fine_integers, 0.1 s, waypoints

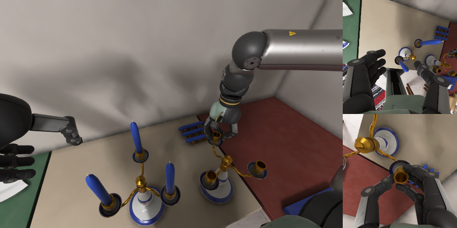R 411 -310 208, 0 2 -100, 80 61 1, 22, tips 0 -17 144, 23 16 146, 0 22 147, -23 -5 141. L 351 120 402, 32 -13 -94, 9 -98 17, 64, tips 0 42 145, 23 -40 147, 0 -40 147, -23 -40 147. Base. Camera 132 -29 621, 71 -25 -66, -34 -94 0
41148,-30989,20769,-13903,-28074,-229,2156,0,-1705,14380,2303,1561,14640,0,2221,14654,-2303,-478,14109,35060,11993,40170,29484,1795,4718,6437,0,4170,14496,2303,-3991,14664,0,-4037,14686,-2303,-3979,14678,0,0,0

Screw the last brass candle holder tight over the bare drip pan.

40959,-30922,20769,-18255,-25464,-245,732,0,484,13289,2303,151,14134,0,446,14074,-2303,-470,14143,35073,12049,40175,29490,1587,4622,6446,0,4159,14499,2303,-4024,14666,0,-4069,14685,-2303,-3925,14685,-36,-9,0
